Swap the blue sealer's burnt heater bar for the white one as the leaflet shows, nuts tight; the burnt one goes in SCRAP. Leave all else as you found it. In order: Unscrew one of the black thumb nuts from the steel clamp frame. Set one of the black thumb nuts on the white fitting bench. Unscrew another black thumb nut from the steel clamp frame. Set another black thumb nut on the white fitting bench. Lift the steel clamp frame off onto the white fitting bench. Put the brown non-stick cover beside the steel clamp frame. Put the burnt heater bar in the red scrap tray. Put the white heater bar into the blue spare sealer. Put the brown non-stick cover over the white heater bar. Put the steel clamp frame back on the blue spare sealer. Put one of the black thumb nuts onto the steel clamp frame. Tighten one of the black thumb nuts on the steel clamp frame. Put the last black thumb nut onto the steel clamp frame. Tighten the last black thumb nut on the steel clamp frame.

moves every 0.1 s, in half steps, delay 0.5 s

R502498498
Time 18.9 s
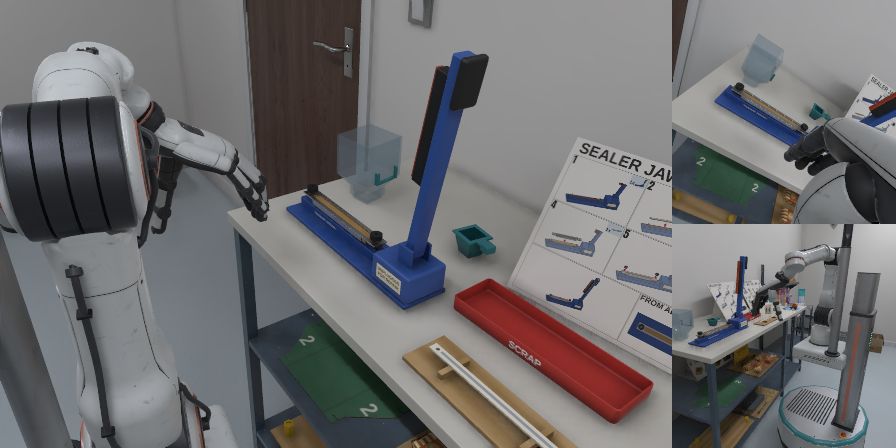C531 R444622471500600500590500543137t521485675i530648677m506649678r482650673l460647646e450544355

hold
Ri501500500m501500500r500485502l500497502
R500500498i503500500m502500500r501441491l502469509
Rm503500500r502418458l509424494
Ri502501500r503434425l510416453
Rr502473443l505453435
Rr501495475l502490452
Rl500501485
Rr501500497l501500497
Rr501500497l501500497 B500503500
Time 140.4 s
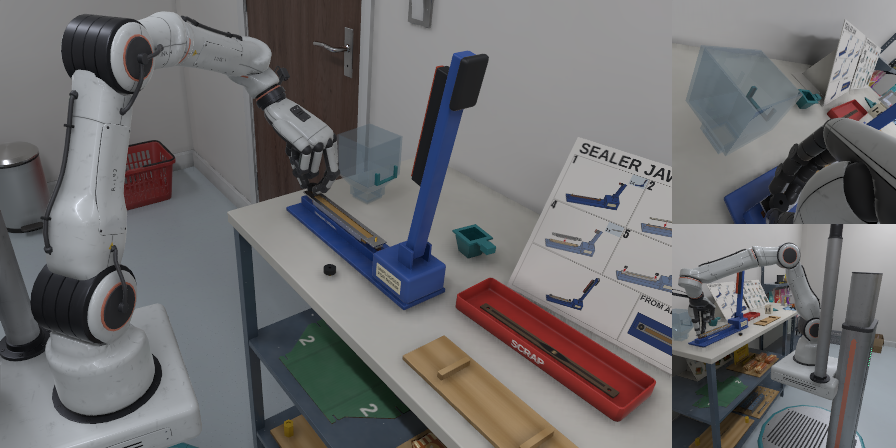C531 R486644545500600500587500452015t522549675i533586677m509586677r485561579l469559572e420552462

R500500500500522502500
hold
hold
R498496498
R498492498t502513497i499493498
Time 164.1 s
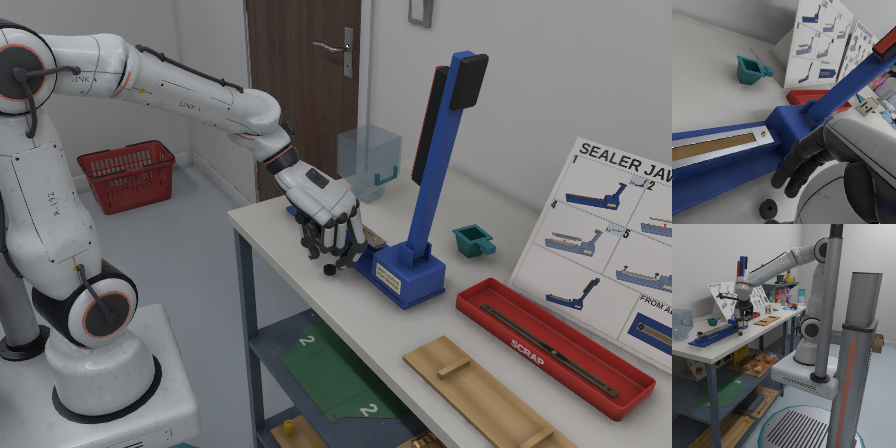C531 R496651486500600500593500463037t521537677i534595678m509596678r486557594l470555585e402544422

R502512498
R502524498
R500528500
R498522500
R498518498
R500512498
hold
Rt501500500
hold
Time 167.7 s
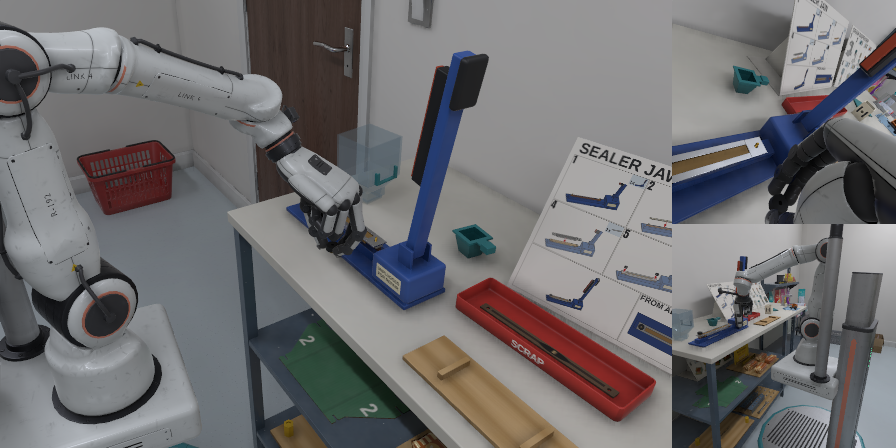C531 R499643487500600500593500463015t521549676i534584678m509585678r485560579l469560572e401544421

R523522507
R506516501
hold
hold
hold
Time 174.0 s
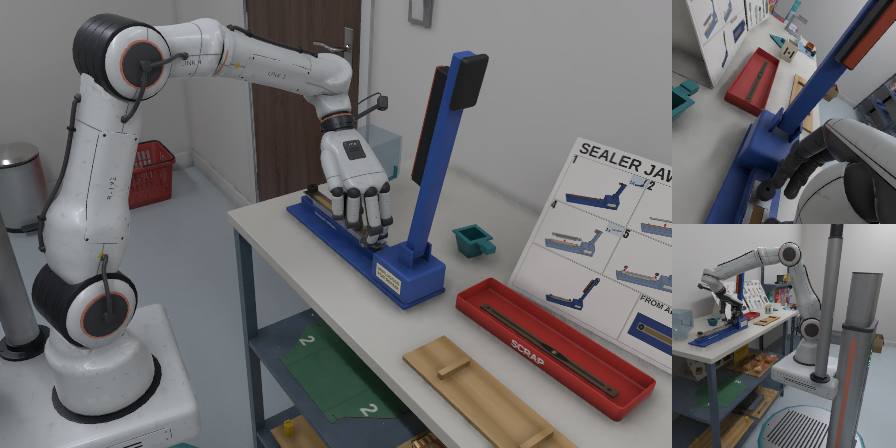C531 R516644495500600500540500408034t521539676i534594678m509594677r486557594l470555585e428549450

R443500477m499495499
R445500477m499492499
R455500476
R504498482i499493499m500499500
R556498491i500496500m500502500
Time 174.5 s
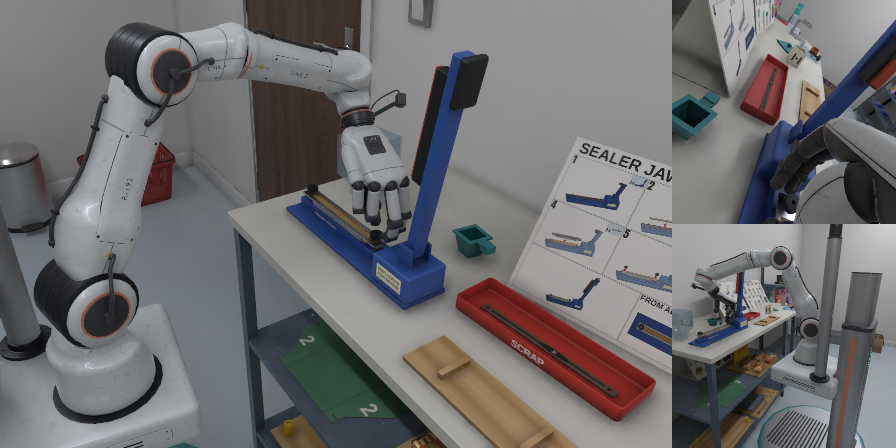C531 R521644500500600500540500408038t521539676i533594678m510601679r486557594l470555585e435553457

R572500521i500499500m500502500
R555500545
R510498532i500501500
R468498500
R448496481
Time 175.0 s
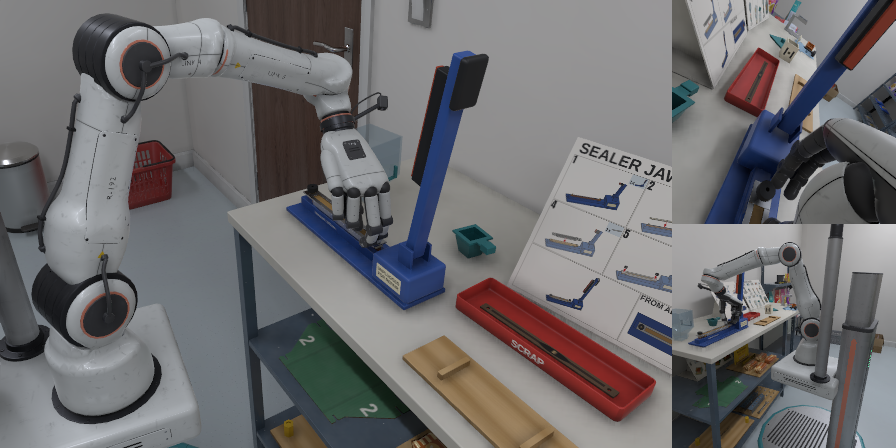C531 R514644495501600500540500408034t521539676i533595678m509593678r486557594l470555585e428549450

R441498476m499495498
R446500477m499492498
R457500476m500496499
R504500482i498493498m500500501
R556498491i499495499m500501500
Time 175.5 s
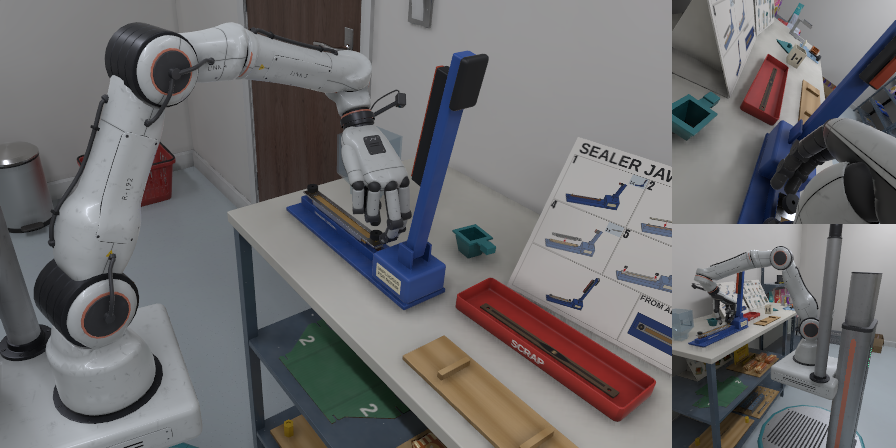C531 R521644500500600500540500408038t521539676i534594678m510601679r486557594l470555585e435553456

R572500521i500499500m500501500
R558500548
R529500538i500501500
R506498513
hold
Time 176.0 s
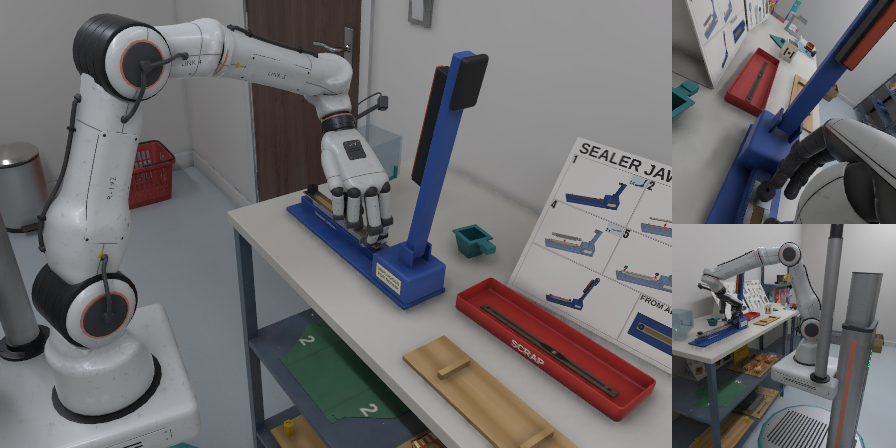C531 R516644495500600500540500408034t521539676i533594677m509594678r486557594l470555585e428549450

R498496498
R496498498
R479498491
R460498485
R448498479
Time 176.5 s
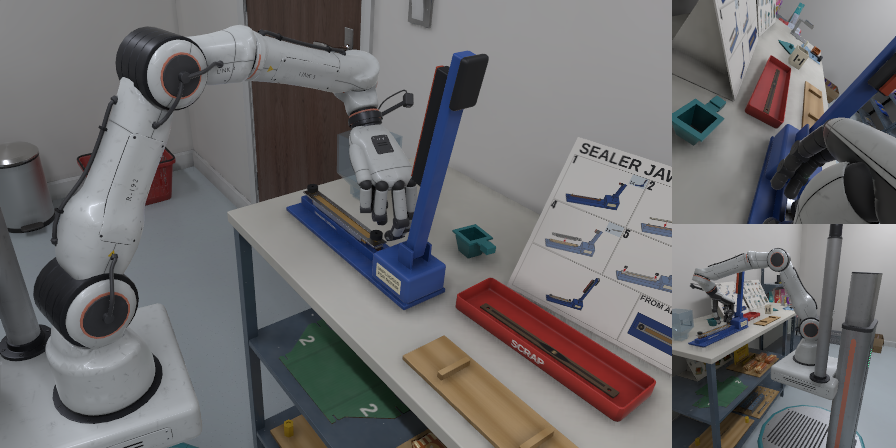C531 R526644502499600500539500408034t521539676i533594678m509594678r486557594l470555585e438555459

R444500479
R446498477m499493498
R457500476
R506500483i499493499m501500500
R557498493m500501501
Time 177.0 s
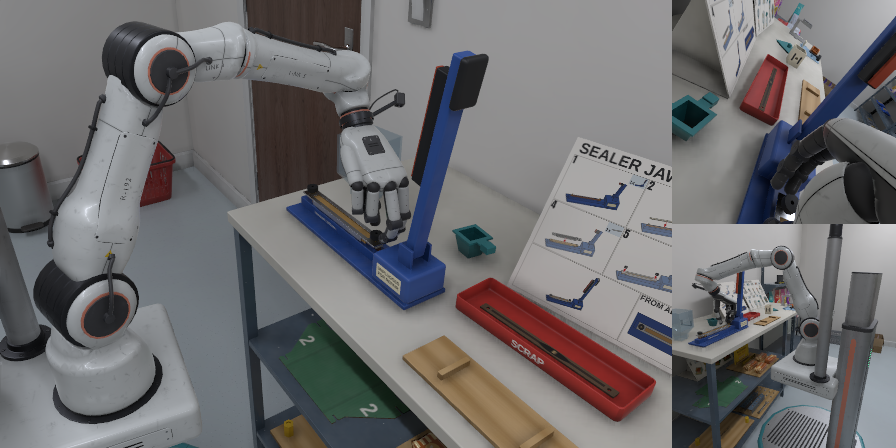C531 R521644499500600500540500408038t521539676i533594678m510600679r486557594l470555585e435553456

R572500521i501500500
R555500545i500501500
R510500532
R470498500
R450496481m500499499
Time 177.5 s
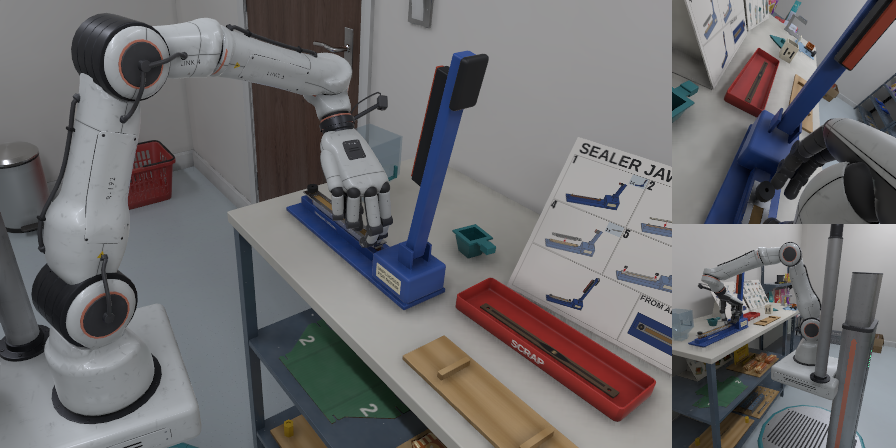C531 R516644495501600500540500408034t521539676i533594678m509594678r486557594l470555585e428549450

R442500478m500494498
R446500477m500493497
R457500476m500497499
R506498483i499493499m500500501
R558498491m500501501
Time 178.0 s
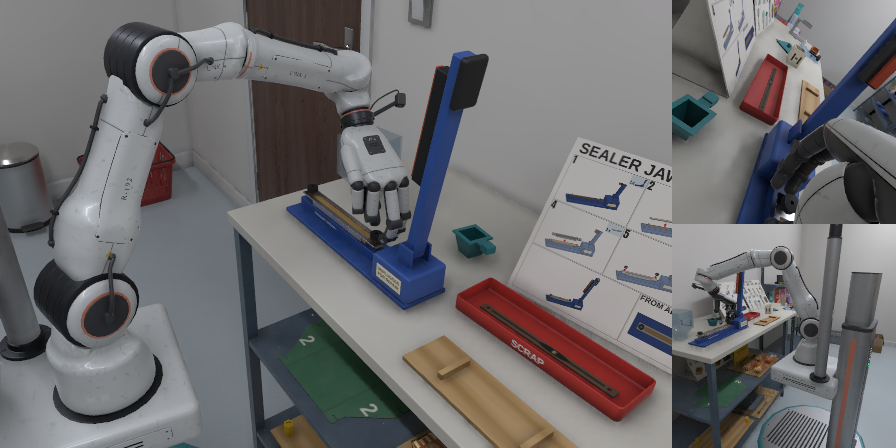C531 R521644499500600500540500408038t521539676i533594678m509600680r486557594l470555585e435553456

R572500521i500499500
R553500545i500501501
R510500532
R470500500
R448496481
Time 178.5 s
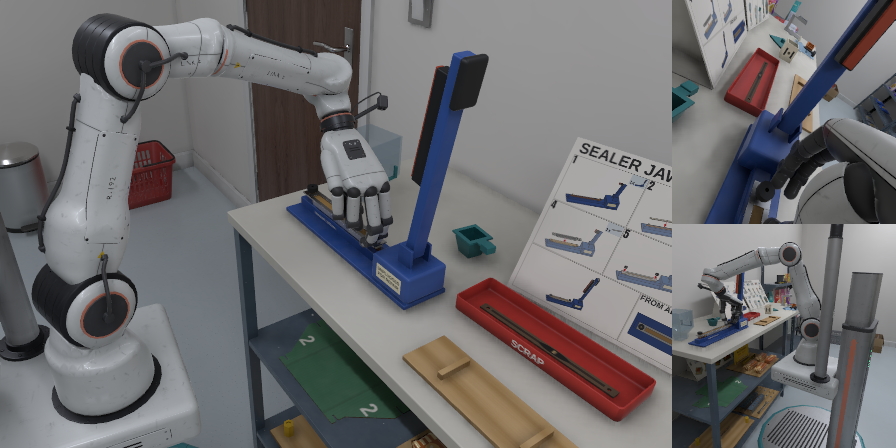C531 R516644495501600500540500408034t521539676i533594678m509594678r486557594l470555585e428549450

R443498477i500500499
R445498477m499493498
R455500476i499496499
R505498480i499493499m500499500
R558498491m500501500
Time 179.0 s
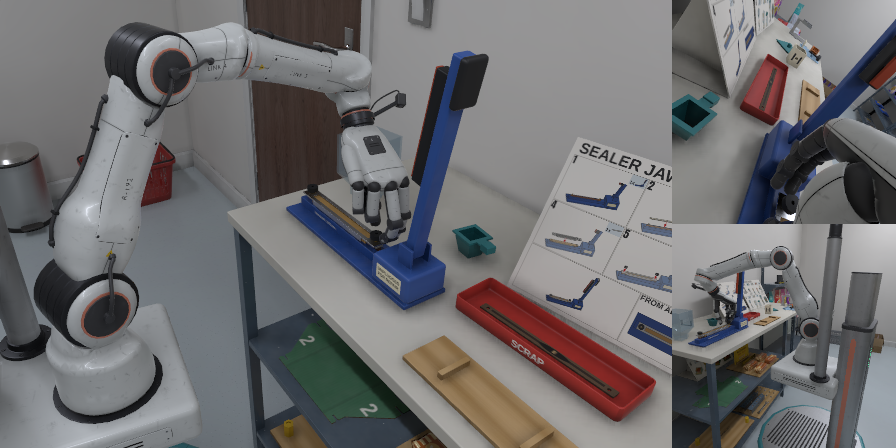C531 R521644500500600500540500408038t521539676i533595679m510600680r486557594l470555585e435553456

R572500521i500499500
R554500547i500501500
R510500532
R468500500
R448496479
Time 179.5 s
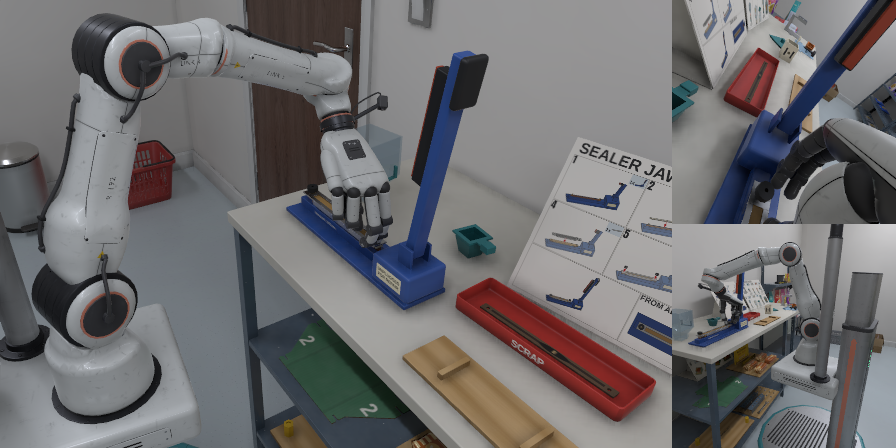C531 R516644494500600500540500408034t521539676i534594678m509594678r486557594l470555585e428549450

R443498477m499495499
R446498477m499493498
R455500476
R504500482i499493499m500499500
R556498491m500501500
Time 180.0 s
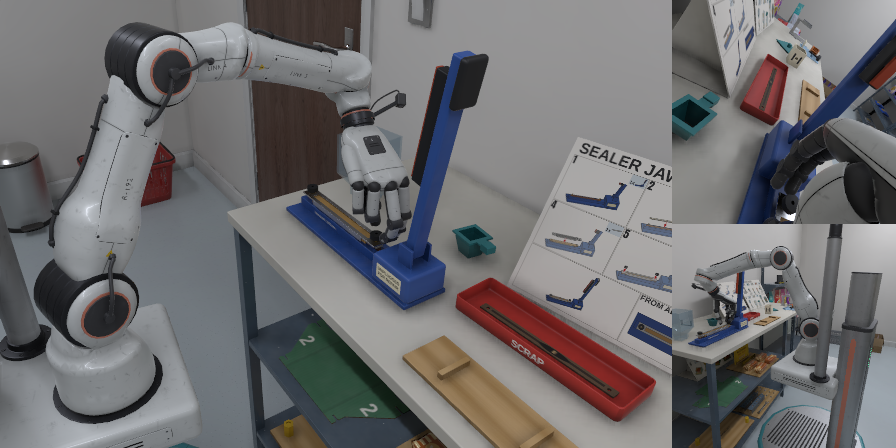C531 R521644500500600500540500408038t521539676i534595678m510601679r486557594l470555585e435553456

R572500521i500499500
R555500545i500501500m500501500
R510500532
R468498500
R448496481
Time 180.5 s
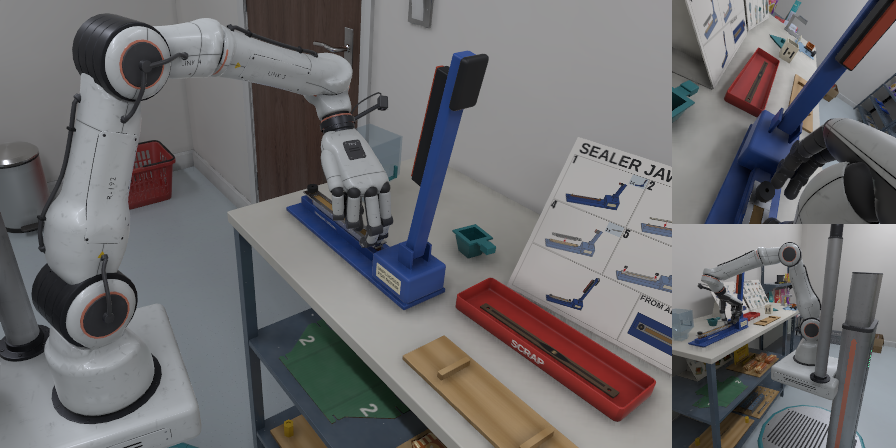C531 R516644495500600500540500408034t521539676i534594678m509594678r486557594l470555585e428549450

R443498477m500495499
R445498477m500493498
R455500476
R504500482i499493499m499500500
R554498487m500501501
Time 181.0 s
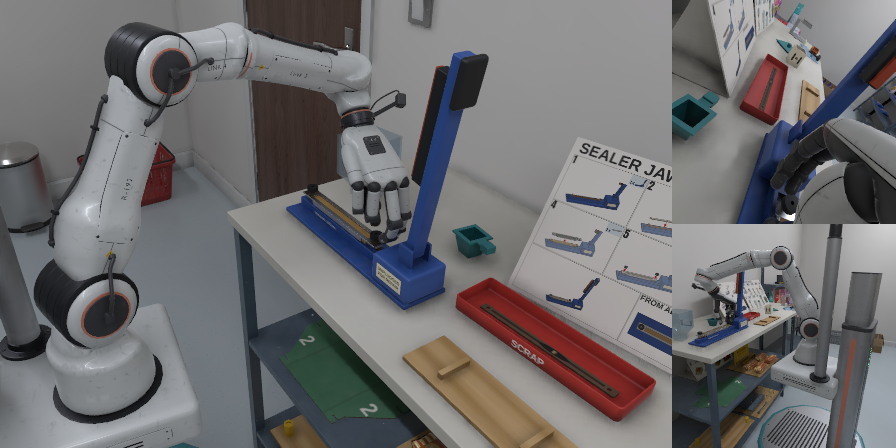C531 R521644499500600500540500408038t521539676i534595678m509600679r486557594l470555585e435553456

R550500490i500499500
Ri500501500
R498498498
Rm500502500
hold
